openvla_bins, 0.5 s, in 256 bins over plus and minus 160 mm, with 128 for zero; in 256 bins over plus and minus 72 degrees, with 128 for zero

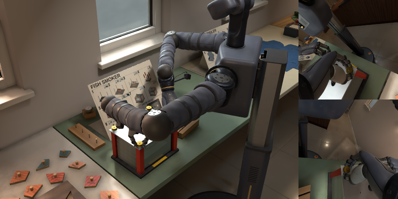R 113 94 1516, 2 85 52, 23 51 -83, 17, tips 15 31 123, 23 62 125, 6 63 125, -10 40 63, -21 39 57. L -40 179 1382, 1 85 53, -97 14 -20, 17, tips 15 -31 124, 24 -62 125, 7 -64 125, -10 -40 63, -21 -39 58. Base. Camera 1062, -1 -85 -53

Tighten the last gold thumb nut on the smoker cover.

128 128 128 128 131 131 2 128 131 127 128 127 128 128 127 128 128 128 125 128 129 125 128 128 128 128 132 130 4 129 123 125 127 130 127 127 131 127 128 128 124 128 127 125 128 128 128
